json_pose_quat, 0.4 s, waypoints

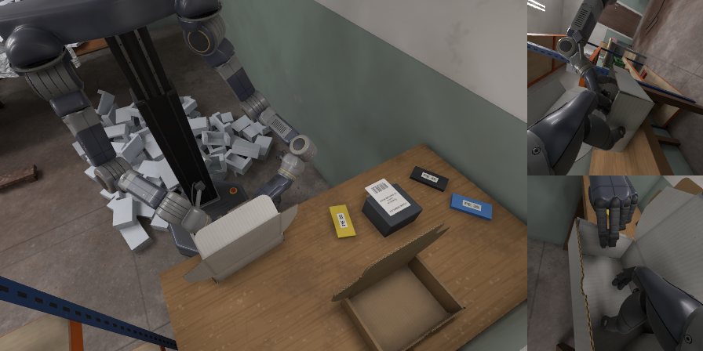R 535 31 858, 4 -1 -100, 58 81 1, 62, tips 15 10 124, 24 86 125, 6 86 125, -10 41 65, -21 39 59. L 523 164 889, 49 -30 -81, 10 95 -29, 13, tips 19 -33 123, 24 -62 124, 7 -60 125, -10 -43 56, -22 -42 51. Base. Camera 913 18 1643, -57 22 -79, 45 89 -8
{"right": {"position": [0.535, 0.031, 0.858], "rotation": [0.019, 0.307, 0.951, -0.001], "gripper": 0.062, "thumb": [0.015, 0.010, 0.124], "index": [0.024, 0.086, 0.125], "middle": [0.006, 0.086, 0.125], "ring": [-0.010, 0.041, 0.065], "little": [-0.021, 0.039, 0.059]}, "left": {"position": [0.523, 0.164, 0.889], "rotation": [0.261, 0.009, 0.953, -0.156], "gripper": 0.013, "thumb": [0.019, -0.033, 0.123], "index": [0.024, -0.062, 0.124], "middle": [0.007, -0.060, 0.125], "ring": [-0.010, -0.043, 0.056], "little": [-0.022, -0.042, 0.051]}, "base": [0.000, 0.000, 0.000]}

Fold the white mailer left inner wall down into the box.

{"right": {"position": [0.531, 0.028, 0.842], "rotation": [0.013, 0.306, 0.952, -0.002], "gripper": 0.064, "thumb": [0.015, 0.007, 0.125], "index": [0.023, 0.086, 0.125], "ring": [-0.010, 0.041, 0.064]}, "left": {"position": [0.523, 0.164, 0.895], "rotation": [0.260, 0.007, 0.953, -0.153], "gripper": 0.001, "thumb": [0.016, -0.069, 0.104], "index": [0.021, -0.047, 0.119], "middle": [0.005, -0.042, 0.116], "ring": [-0.010, -0.043, 0.057]}, "base": [0.000, 0.000, 0.001]}
